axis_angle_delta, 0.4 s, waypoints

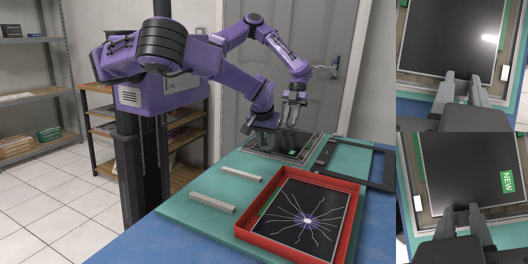R 422 63 50, -1 42 -91, 100 4 0, 23. L 410 330 51, 3 -42 -91, -100 -5 -1, 23. Base. Camera 738 -746 400, -55 76 -35, 81 59 -1

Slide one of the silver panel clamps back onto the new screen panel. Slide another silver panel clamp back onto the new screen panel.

right position: -0.4 0.1 -1.0; rotation: 0.14 0.97 0.21 0.2; gripper: 0.0
left position: -0.5 0.2 -1.1; rotation: 0.35 0.92 -0.19 0.6; gripper: 0.0
base: 0.0 0.0 0.0
